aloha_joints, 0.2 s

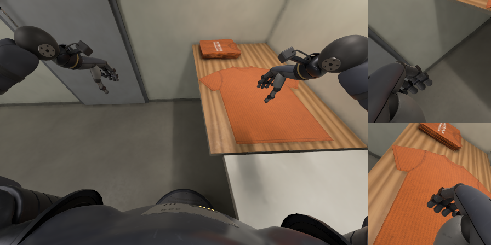R joints 71 64 -54 114 69 -80 47, 541 -273 235, -2 13 -99, 100 1 -2, 70, tips 15 4 124, 21 89 125, 4 89 125, -12 90 122, -27 91 108. L joints 86 78 -73 110 81 -67 33, 529 359 234, -2 -13 -99, -100 3 1, 70, tips 15 -4 124, 21 -89 126, 4 -89 125, -13 -90 122, -27 -90 109. Torso joints 662. Base. Head 6 54. Camera 127 7 563, 58 6 -81, 10 -100 0
[1.494, 1.368, -1.274, 1.914, 1.412, -1.173, 0.584, 0.73, 0.015, -0.004, 0.124, 0.021, -0.089, 0.126, 0.004, -0.089, 0.125, -0.013, -0.090, 0.122, -0.027, -0.090, 0.109, 1.240, 1.116, -0.943, 1.991, 1.196, -1.401, 0.825, 0.73, 0.015, 0.004, 0.124, 0.021, 0.089, 0.125, 0.004, 0.089, 0.125, -0.012, 0.090, 0.122, -0.027, 0.091, 0.108, 0.662, 0.000, 0.000, 0.000, 0.099, 0.948]

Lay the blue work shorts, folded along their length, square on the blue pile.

[1.495, 1.371, -1.273, 1.918, 1.412, -1.173, 0.586, 0.73, 0.015, -0.004, 0.124, 0.021, -0.089, 0.126, 0.004, -0.090, 0.125, -0.013, -0.089, 0.122, -0.028, -0.091, 0.108, 1.239, 1.119, -0.941, 1.995, 1.196, -1.400, 0.827, 0.73, 0.015, 0.004, 0.124, 0.021, 0.090, 0.125, 0.004, 0.089, 0.125, -0.012, 0.090, 0.122, -0.027, 0.091, 0.109, 0.662, -0.043, 0.000, 0.000, 0.098, 0.948]
